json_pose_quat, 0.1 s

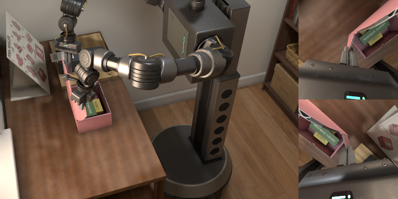R 610 -151 973, 15 19 -97, 80 -60 0, 2. L 610 139 972, 15 -19 -97, -80 -60 0, 2. Base. Camera 750 1309 2096, -26 -68 -69, -94 34 2
{"right": {"position": [0.610, -0.151, 0.973], "rotation": [0.053, -0.888, -0.443, -0.110], "gripper": 0.002}, "left": {"position": [0.610, 0.139, 0.972], "rotation": [0.053, 0.889, -0.441, 0.110], "gripper": 0.002}, "base": [0.000, 0.000, 0.000]}

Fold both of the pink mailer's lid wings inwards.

{"right": {"position": [0.600, -0.141, 0.973], "rotation": [0.038, -0.942, -0.311, -0.118], "gripper": 0.000}, "left": {"position": [0.599, 0.129, 0.971], "rotation": [0.038, 0.942, -0.310, 0.118], "gripper": 0.000}}
